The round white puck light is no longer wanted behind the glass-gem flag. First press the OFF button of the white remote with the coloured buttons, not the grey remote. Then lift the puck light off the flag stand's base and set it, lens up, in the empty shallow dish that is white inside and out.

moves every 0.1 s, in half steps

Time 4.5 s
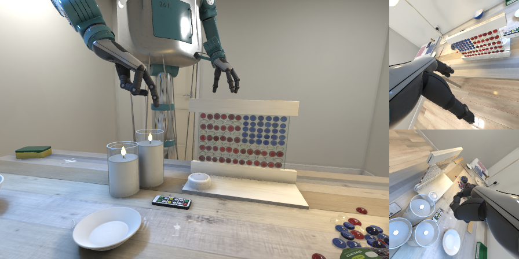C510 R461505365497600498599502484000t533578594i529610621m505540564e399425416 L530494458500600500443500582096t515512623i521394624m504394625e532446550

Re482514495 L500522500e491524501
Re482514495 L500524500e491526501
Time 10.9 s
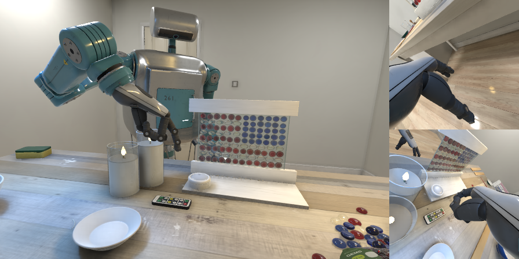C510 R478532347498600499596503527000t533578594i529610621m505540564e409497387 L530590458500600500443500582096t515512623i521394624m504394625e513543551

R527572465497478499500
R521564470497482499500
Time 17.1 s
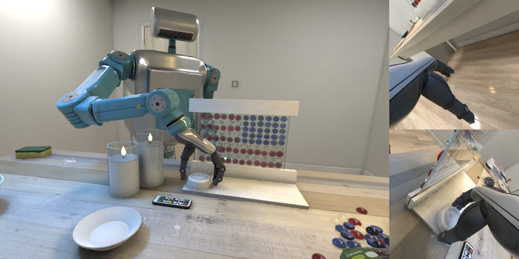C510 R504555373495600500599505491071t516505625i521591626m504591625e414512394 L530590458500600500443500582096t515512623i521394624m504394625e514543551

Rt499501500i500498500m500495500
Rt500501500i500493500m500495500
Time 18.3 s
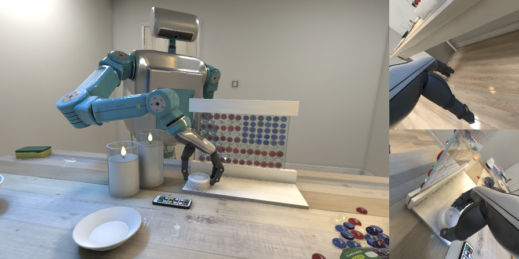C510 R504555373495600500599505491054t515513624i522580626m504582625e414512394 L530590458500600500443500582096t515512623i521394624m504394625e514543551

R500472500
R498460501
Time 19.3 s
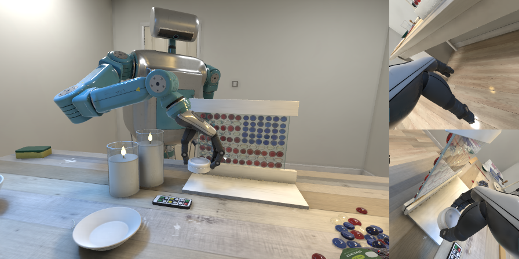C510 R504544372495600500599505490054t515512624i522580626m504582625e414508391 L530590458500600500443500582096t515512623i521394624m504394625e514543551

R454498442500510500500
R446498430500516500500
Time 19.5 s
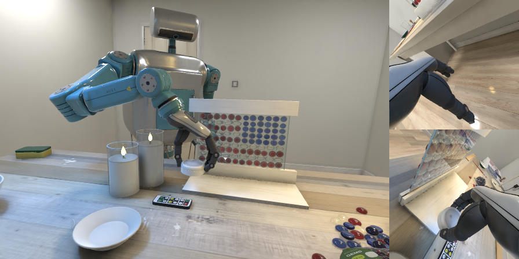C510 R500544368495600501599505489054t515512624i522580626m504582625e411507391 L530590458500600500443500582096t515512623i521394624m504394625e514543551

R441498422500520500500
R436496418500520500500
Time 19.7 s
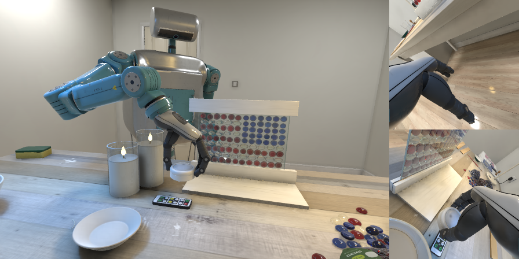C510 R494543360496600501598505482054t515512624i522580626m504582625e408506391 L530590458500600500443500582096t515512623i521394624m504394625e514543551

R434498419500522500500e469478497
R434498419498524501500
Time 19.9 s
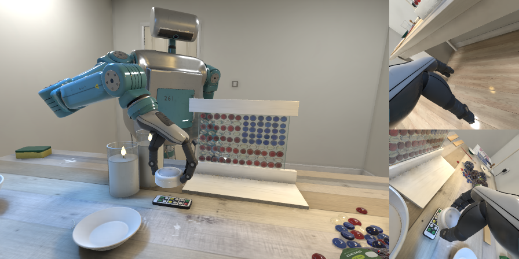C510 R486543349496600502596504473054t515512624i522580626m504581625e404504391 L530590458500600500443500582096t515512623i521394624m504394625e514543551

R435498420498524501500
R436500422500526500500
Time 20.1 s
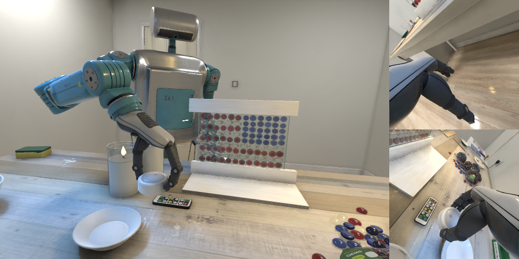C510 R481543343496600502594505466054t515512624i522580626m504581625e402502390 L530590458500600500443500582096t515512623i521394624m504394625e514543551

R439500430500524500500
R446502440498522501500
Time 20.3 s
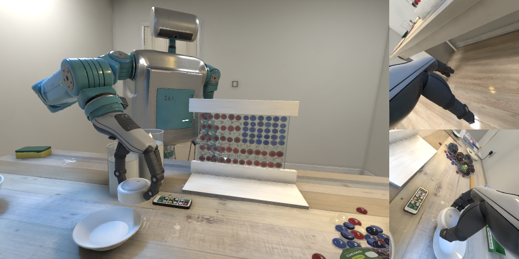C510 R472543333496600503590505456054t515512624i522580626m504581625e401501390 L530590458500600500443500582096t515512623i521394624m504394625e514543551

R456508452498514501500
R466512463
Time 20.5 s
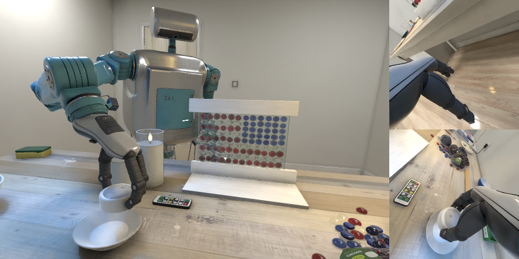C510 R467544328496600503587505451054t515512624i522580626m504581625e401500390 L530590458500600500443500582096t515512623i521394624m504394625e514543551

R480508480499502498500
hold
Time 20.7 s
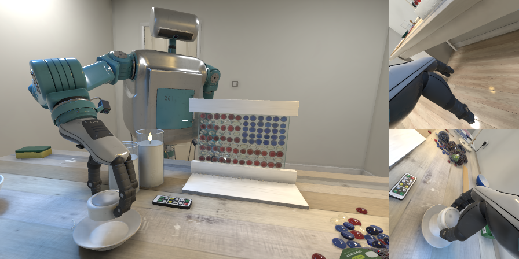C510 R465545325496600503587505450054t515512624i522580626m504581625e401500390 L530590458500600500443500582096t515512623i521394624m504394625e514543551

hold
hold
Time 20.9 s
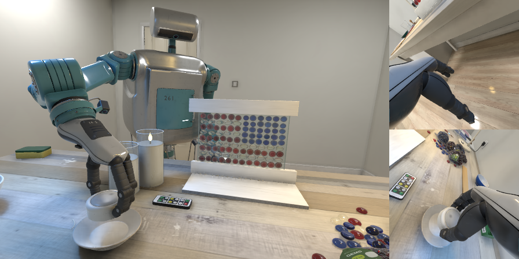C510 R465545325497600502586504450054t515512624i522580626m504581625e401500390 L530590458500600500443500582096t515512623i521394624m504394625e514543551

hold
R502518503
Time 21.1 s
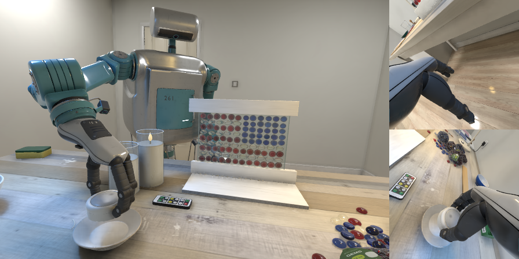C510 R465545325497600502586504450054t515512624i522580626m504581625e401500390 L530590458500600500443500582096t515512623i521394624m504394625e514543551

R503536505
R502542503
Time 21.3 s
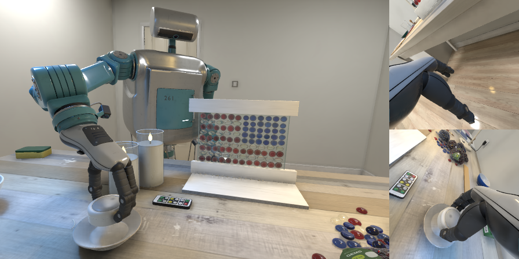C510 R465549326497600502586504450054t515512624i522580626m504581625e401502391 L530590458500600500443500582096t515512623i521394624m504394625e514543551

R501536502
R501528502
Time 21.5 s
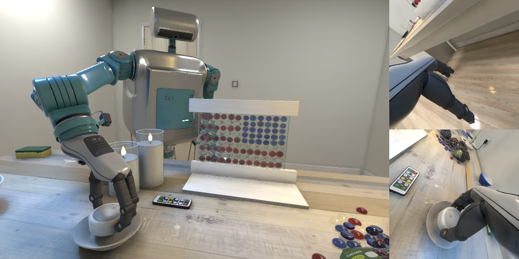C510 R465552326497600502586504450054t515512624i522580626m504581625e402503391 L530590458500600500443500582096t515512623i521394624m504394625e514543551

R501520502
R500510500
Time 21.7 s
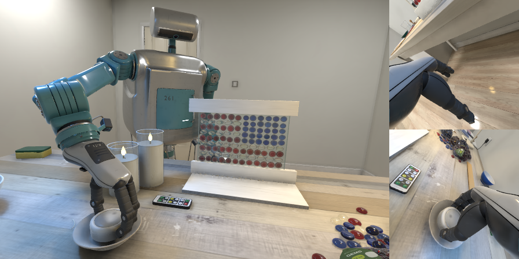C510 R465555326497600502586504450054t515512624i522580626m504581625e402504392 L530590458500600500443500582096t515512623i521394624m504394625e514543551

hold
hold
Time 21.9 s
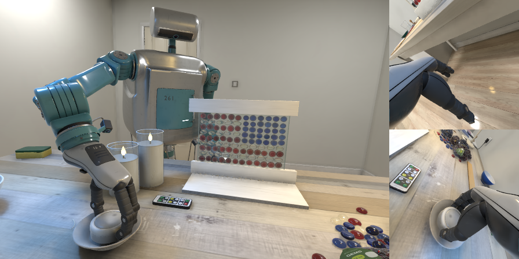C510 R465555326497600502586504450054t515512624i522580626m504581625e402504392 L530590458500600500443500582096t515512623i521394624m504394625e514543551

Rt500512499i499492499m501495499
R499496498t500504500i500497500m500498500
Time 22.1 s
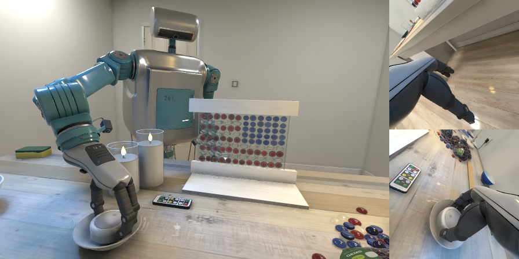C510 R465555326497600502586504450054t515512624i522580626m504582625e402504392 L530590458500600500443500582096t515512623i521394624m504394625e514543551

Rt500499500i500501500m500501500
R500494500
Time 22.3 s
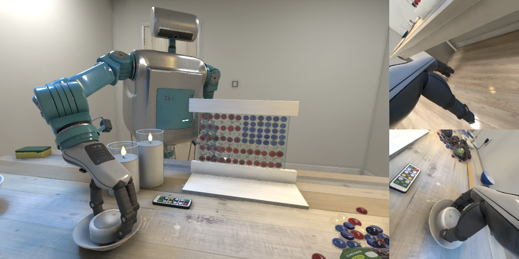C510 R465555326497600502586504450056t515511624i522580626m504582625e402504392 L530590458500600500443500582096t515512623i521394624m504394625e514543551

R500490500i500501500m500501500
R500482500t501500500
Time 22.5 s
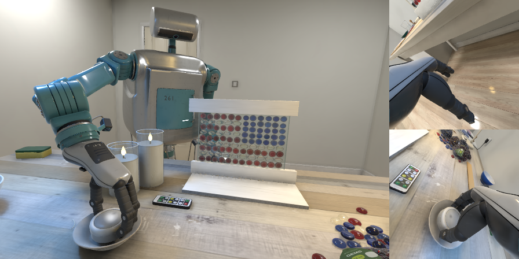C510 R465554326497600502586504450057t515510624i522581626m504583625e402504391 L530590458500600500443500582096t515512623i521394624m504394625e514543551

R498468501t500497500i500504500m500504500
R495454503i500504500m500503500
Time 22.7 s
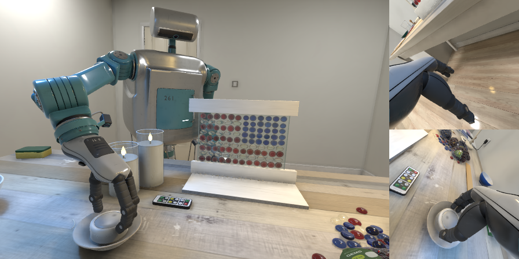C510 R465552326497600502586504450058t516510624i522582626m504583625e401503391 L530590458500600500443500582096t515512623i521394624m504394625e514543551

R488442508t500492500i500509500m500508500
R482434512t500488500i500512500m500512500
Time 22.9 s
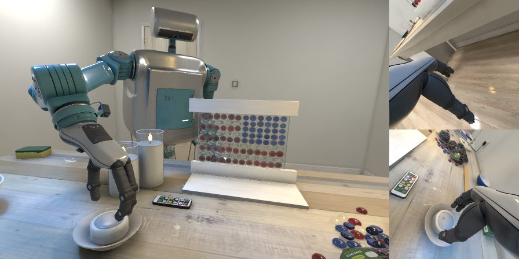C510 R464545326497600502586504450066t515506624i522587626m504587625e399501391 L530590458500600500443500582096t515512623i521394624m504394625e514543551

R474432515t500485500i499516500m500516500
R469438518t500485499i499515499m500515500e459468503
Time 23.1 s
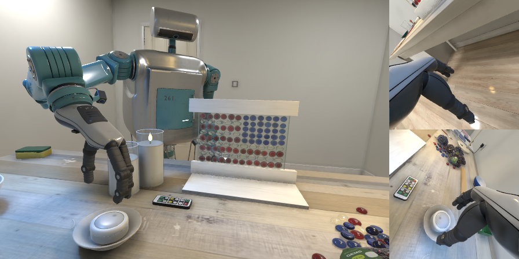C510 R462539328497600502586504450080t515500625i522594626m504594626e395498391 L530590458500600500443500582096t515512623i521394624m504394625e514543551

R467448519
R469460518
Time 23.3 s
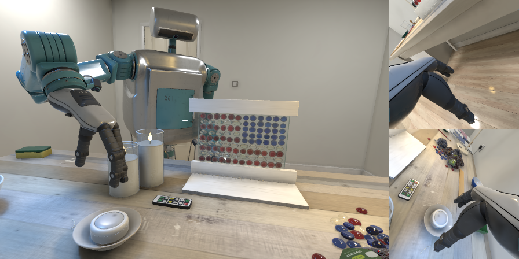C510 R458532330497600502586504450096t515489623i521605624m504605626e391495392 L530590458500600500443500582096t515512623i521394624m504394625e514543551

R481478510
hold
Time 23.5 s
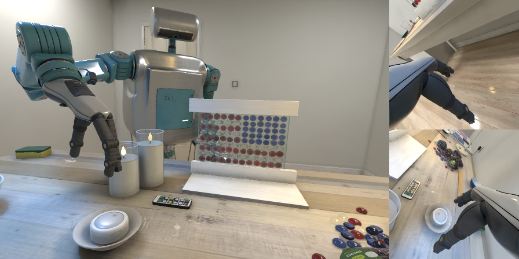C510 R456529331497600502586504450096t515488623i521605624m504606626e388493392 L530590458500600500443500582096t515512623i521394624m504394625e514543551

R500500500
hold
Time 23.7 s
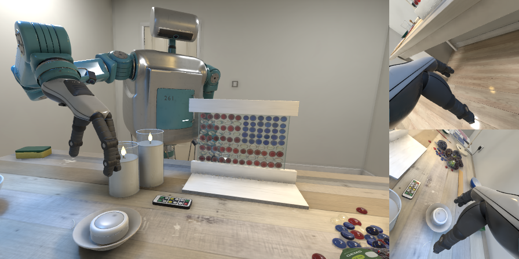C510 R455529331497600502586504450096t515488623i521605625m504606626e388493392 L530590458500600500443500582096t515512623i521394624m504394625e514543551

hold
hold
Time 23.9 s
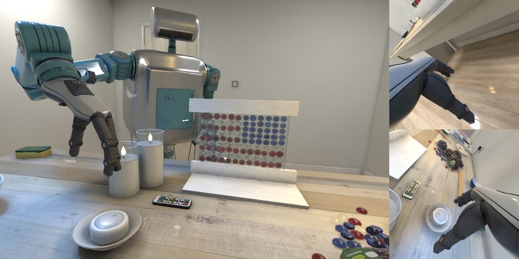C510 R455529331497600502586504450096t515488623i521605625m504606626e388493392 L530590458500600500443500582096t515512623i521394624m504394625e514543551

hold
hold
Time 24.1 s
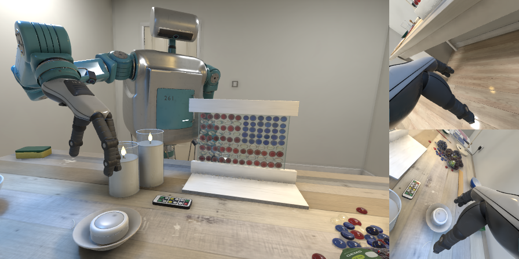C510 R455529331497600502586504450096t515488623i521605625m504606626e388493392 L530590458500600500443500582096t515512623i521394624m504394625e514543551

hold
hold
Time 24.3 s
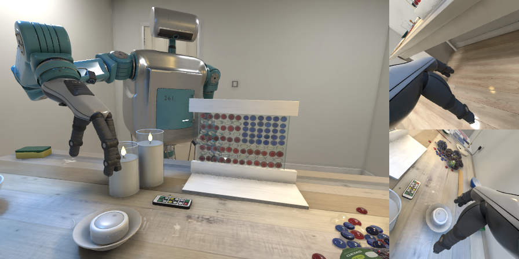C510 R455529331497600502586504450096t515488623i521605625m504606626e388493392 L530590458500600500443500582096t515512623i521394624m504394625e514543551

hold
hold
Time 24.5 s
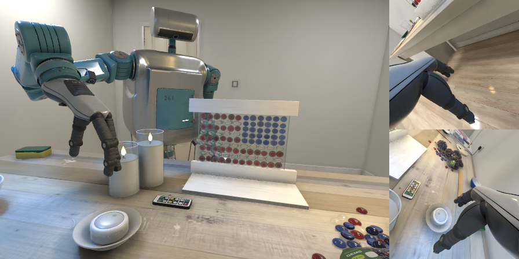C510 R455529331497600502586504450096t515488623i521605625m504606626e388493392 L530590458500600500443500582096t515512623i521394624m504394625e514543551

hold
hold
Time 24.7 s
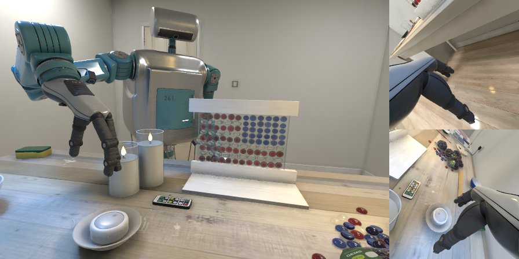C510 R455529331497600502586504450096t515488623i521605625m504606626e388493392 L530590458500600500443500582096t515512623i521394624m504394625e514543551

hold
hold
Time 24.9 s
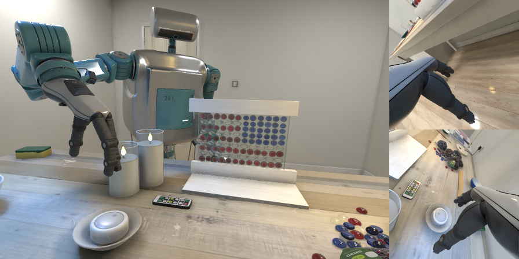C510 R455529331497600502586504450096t515488623i521605625m504606626e388493392 L530590458500600500443500582096t515512623i521394624m504394625e514543551

done
